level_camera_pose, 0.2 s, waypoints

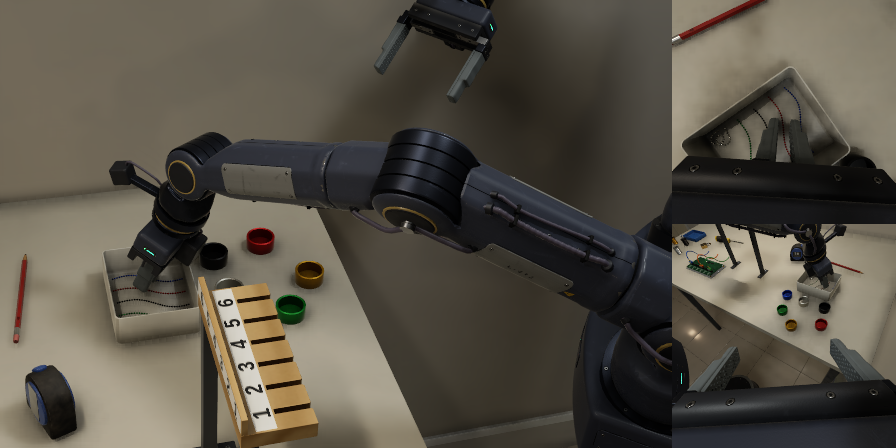R 167 749 1326, -47 60 -64, -79 4 61, 110. L -182 963 1127, -35 93 15, 40 0 92, 13. Camera 992, 4 60 80, 100 -7 0
R542687581453560436421504561110 L455741532465593515540500592013

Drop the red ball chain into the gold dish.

L454742532464592516539500592013
